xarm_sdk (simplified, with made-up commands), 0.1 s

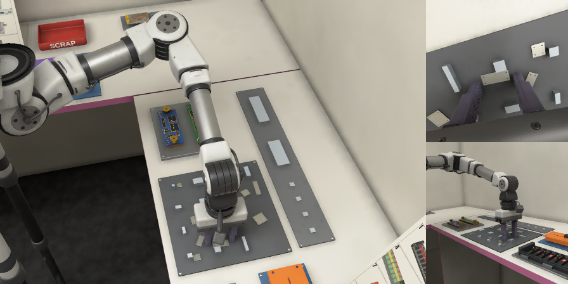R 601 -258 14, -1 0 -100, -99 13 1, 46. Base. Camera 389 -861 1018, 21 65 -73, 95 -31 0
arm.set_servo_cartesian([601.1, -258.1, 13.6, 179.7, 0.2, -97.7])
arm.set_gripper_position(358)
base.move(0.0, 0.0, 0.0)

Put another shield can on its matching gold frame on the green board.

arm.set_servo_cartesian([601.2, -258.5, 12.4, 179.7, 0.1, -97.7])
arm.set_gripper_position(49)
